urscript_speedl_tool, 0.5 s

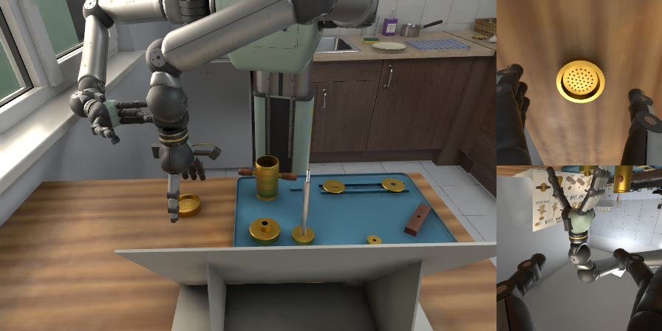R -313 339 714, 76 0 -65, 65 0 76, 86, tips 0 -53 145, 23 102 129, 0 51 146, -23 102 129. L -166 458 585, -1 100 3, -15 3 -99, 126, tips 0 74 146, 23 -75 147, 0 -74 147, -23 -74 146. Base. Camera 505, -2 55 84, 100 3 0

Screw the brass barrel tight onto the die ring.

speedl(in_tool([0.000, 0.000, 0.000, 0.00, 0.00, 0.00]), a=5) # right
rq_move(80) # right
set_thumb([0.000, 0.000, 0.000]) # right
set_index([0.000, 0.000, 0.000]) # right
set_middle([0.000, 0.000, 0.000]) # right
set_ring([0.000, 0.000, 0.000]) # right
speedl(in_tool([0.024, -0.014, -0.095, -0.17, -0.23, -0.65]), a=5) # left
rq_move(50) # left
set_thumb([0.000, -0.032, 0.000]) # left
set_index([0.000, 0.033, 0.000]) # left
set_middle([0.000, 0.032, 0.001]) # left
set_ring([0.000, 0.035, 0.000]) # left
set_base([0.000, 0.000, 0.000])
